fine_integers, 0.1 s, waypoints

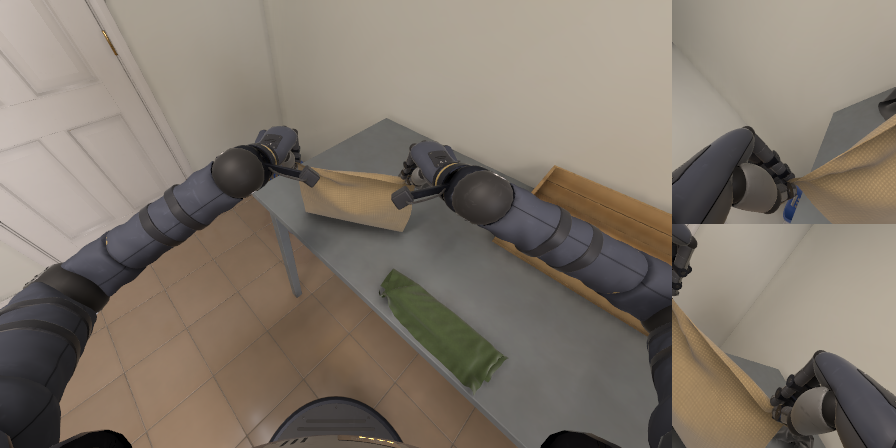R 571 -155 248, 50 7 -86, 85 14 51, 0, tips 14 38 125, 23 49 125, 3 49 126, -13 47 122, -27 49 109. L 621 93 250, 51 -10 -86, -84 18 -52, 0, tips 14 -37 125, 19 -51 126, 4 -48 126, -12 -47 122, -28 -49 110. Base. Head 0 50. Camera 127 0 616, 64 0 -77, 0 -100 0
57111,-15523,24821,17760,20793,5622,0,1376,3834,12504,2254,4872,12517,294,4941,12628,-1282,4668,12194,-2719,4852,10941,62096,9252,24977,-17272,21240,-5858,0,1369,-3672,12519,1854,-5078,12552,426,-4762,12575,-1241,-4667,12188,-2807,-4903,10963,0,0,0,11,8728

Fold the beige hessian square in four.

59530,-18114,28485,16160,22494,5985,82,1755,6293,11516,1970,3660,12007,451,4234,12262,-1282,4663,12195,-2721,4927,10939,57781,7291,28583,-18108,20533,-5583,0,1690,-6064,11616,1933,-3807,12100,481,-4196,12280,-1240,-4700,12187,-2760,-4941,10960,-4,2,-3,11,8767
